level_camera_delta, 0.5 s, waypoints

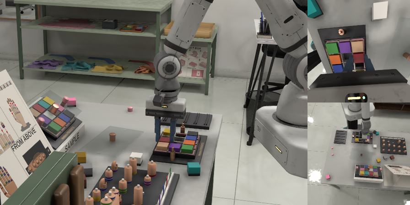R 49 582 1394, 0 100 1, -98 0 20, 30. Camera 606, 1 32 95, 100 -3 0

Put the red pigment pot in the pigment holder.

R499502500499500500515
